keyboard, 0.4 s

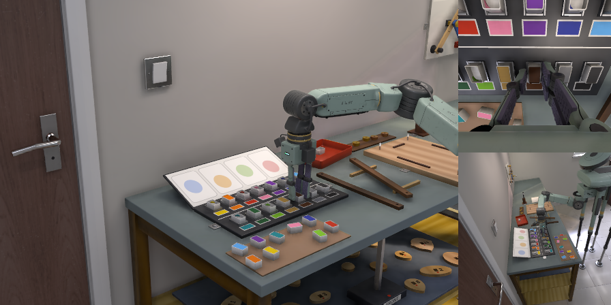R 182 658 1491, 0 100 0, 78 0 62, 27. Base. Camera 685, 0 34 94, 100 1 0

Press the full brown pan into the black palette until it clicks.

> r12
